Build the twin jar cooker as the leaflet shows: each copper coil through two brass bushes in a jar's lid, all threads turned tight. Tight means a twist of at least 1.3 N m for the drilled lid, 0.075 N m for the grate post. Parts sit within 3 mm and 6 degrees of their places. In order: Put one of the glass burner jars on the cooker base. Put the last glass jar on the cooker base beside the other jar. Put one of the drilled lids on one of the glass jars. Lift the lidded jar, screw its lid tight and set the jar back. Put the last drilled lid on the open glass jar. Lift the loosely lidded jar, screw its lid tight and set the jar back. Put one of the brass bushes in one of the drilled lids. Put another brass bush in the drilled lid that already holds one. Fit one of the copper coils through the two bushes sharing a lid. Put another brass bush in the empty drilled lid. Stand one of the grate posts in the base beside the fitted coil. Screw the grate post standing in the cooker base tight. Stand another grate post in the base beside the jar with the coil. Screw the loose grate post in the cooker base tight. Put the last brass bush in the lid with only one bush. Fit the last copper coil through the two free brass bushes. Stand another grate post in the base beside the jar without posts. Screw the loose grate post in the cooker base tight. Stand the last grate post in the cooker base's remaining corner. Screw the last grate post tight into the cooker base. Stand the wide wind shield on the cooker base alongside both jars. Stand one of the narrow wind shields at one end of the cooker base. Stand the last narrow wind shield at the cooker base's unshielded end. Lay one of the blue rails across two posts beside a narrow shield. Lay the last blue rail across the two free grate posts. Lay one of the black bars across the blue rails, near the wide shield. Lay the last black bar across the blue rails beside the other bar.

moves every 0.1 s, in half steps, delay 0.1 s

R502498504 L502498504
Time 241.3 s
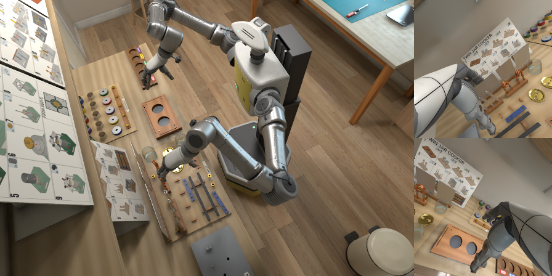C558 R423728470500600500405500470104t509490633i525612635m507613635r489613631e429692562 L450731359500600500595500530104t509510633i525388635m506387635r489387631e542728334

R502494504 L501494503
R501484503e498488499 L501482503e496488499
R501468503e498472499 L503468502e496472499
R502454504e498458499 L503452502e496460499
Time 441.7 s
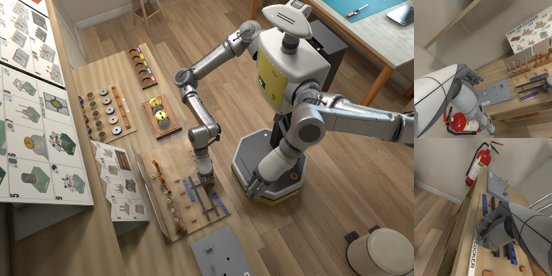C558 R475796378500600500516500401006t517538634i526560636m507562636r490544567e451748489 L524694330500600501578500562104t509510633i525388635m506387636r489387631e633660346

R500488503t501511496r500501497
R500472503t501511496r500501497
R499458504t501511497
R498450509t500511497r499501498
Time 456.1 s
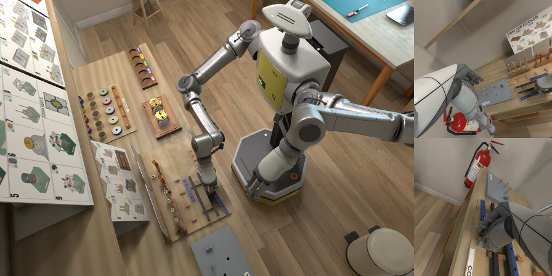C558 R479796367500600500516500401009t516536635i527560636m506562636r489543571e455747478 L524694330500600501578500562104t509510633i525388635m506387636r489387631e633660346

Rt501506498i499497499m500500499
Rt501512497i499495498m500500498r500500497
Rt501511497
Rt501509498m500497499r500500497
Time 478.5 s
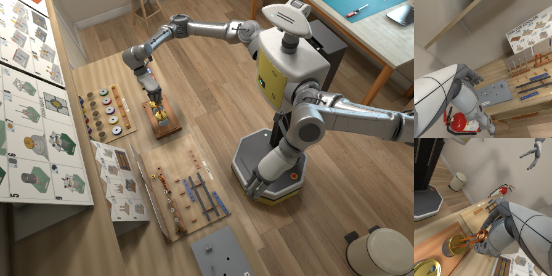C558 R413752462489598484570496429020t514524634i517572635m507549568r489547561e446717556 L524694330500600500578500562104t509510633i525388635m506387636r489387631e633660346

R502506501t501515497
R502516501t501515497
R503524503t501514497i502486496
R503530503t501514497
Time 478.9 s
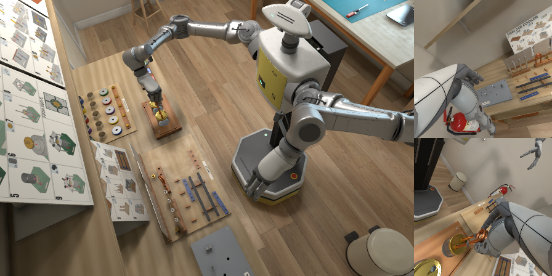C558 R413754462489598484570496429020t514525634i516573636m507549568r489547561e446719557 L524694330500600500578500562104t509510633i525388635m506387636r489387631e633660346

R502532501t501514497
R502532501t501514497
R502532501t500514497
R502532501t500514497e501512498
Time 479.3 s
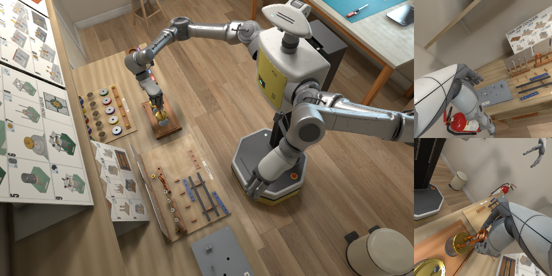C558 R413761462489598484570496429020t514525634i516573635m507549568r489547561e447723557 L524694330500600500578500562104t509510633i525388635m506387636r489387631e633660346

R502532501t500514497e501510498
R502532501t500514497
R503526503t500514497
R502516501t500514497
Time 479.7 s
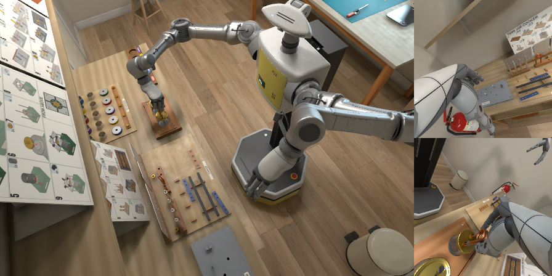C558 R413767462489598484570496429020t514525634i516573635m507549568r489547561e447724557 L524694330500600500578500562104t509510633i525388635m506387636r489387631e633660347

Rt500514497
Rt500514497
R503500503t500510498i502491498
Rt499506499i501495499
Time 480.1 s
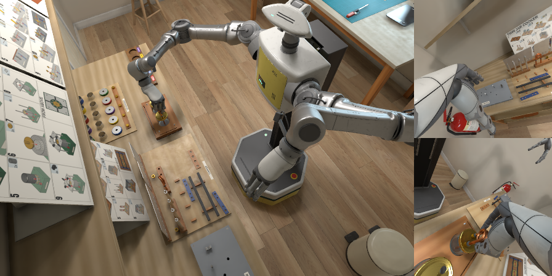C558 R413770462489598484570496429020t514525634i516572635m507549568r489547561e447725557 L524694330500600500578500562104t509510633i525388635m506387636r489387631e633660347

Rt500505499i501496499
Rt500502500i500498500
Rt500499500i500499500
Ri499500500
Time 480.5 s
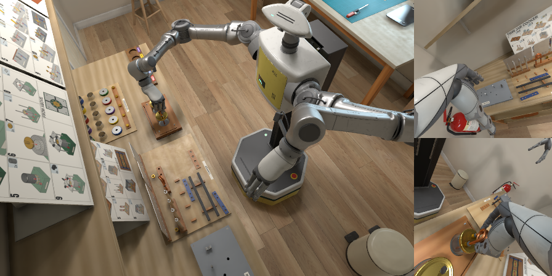C558 R413770462489598484570496429021t514524634i516574636m507549568r489547561e447726557 L524694330500600500578500562104t509510633i525388635m506387636r489387631e633660347

hold
Rt500499500i500501500
Rt499497500i500503500
Rt499494500i501509500m500499504r500499503
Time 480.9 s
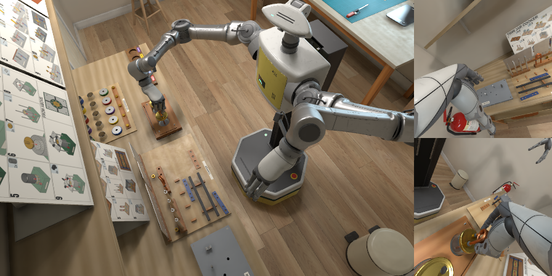C558 R413770462489598484570496429023t514522634i516575636m507549568r489547561e447726557 L524694330500600500578500562104t509510633i525388635m506387636r489387631e633660347

Rt499494500i500510500m500499506r500499505
Rt499497500m500500506r500499506
Ri500502500m500500506r500499506
Rm500499506r500498505
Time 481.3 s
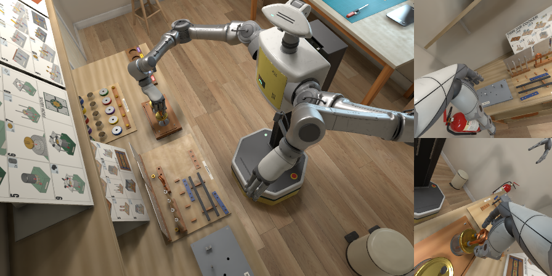C558 R413770462489598484570496429033t513517634i516585636m507548574r489545567e447726557 L524694330500600500578500562104t509510633i525388635m506387636r489387631e633660347

hold
Rr500499502
R502496501m500500501
R502490501
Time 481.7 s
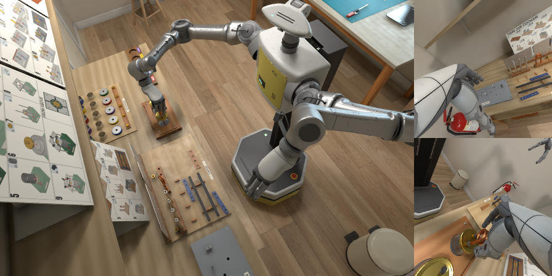C558 R413770462489598484570496429033t513517634i516584636m507547580r489543571e447725557 L524694330500600500578500562104t509510633i525388635m506387636r489387631e633660347

R502482501
R502472501
R502464501
R502464501
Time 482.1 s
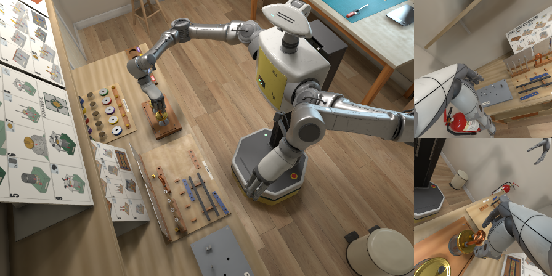C558 R413765462489598484570496429033t513517634i516584636m507547580r489543571e447723557 L524694330500600500578500562104t509510633i525388635m506387636r489387631e633660347

R502470501
R502484501
R502492501
hold
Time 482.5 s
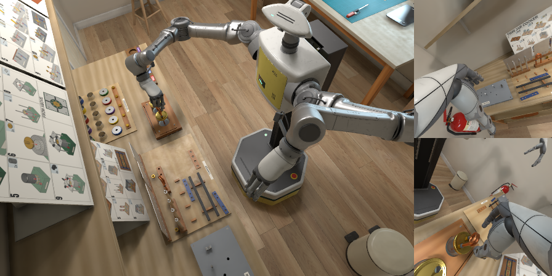C558 R413761462489598484570496429033t513517634i516584636m507547580r489543571e447722557 L524694330500600500578500562104t509510633i525388635m506387636r489387631e633660347

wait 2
Rt500497501i501504501m500500505
Rt498489501i503513501m499502522
Rt497481500i505522500m498524544
Rt497479498i507521499m500558546
Rt498484498i506511499m501559528
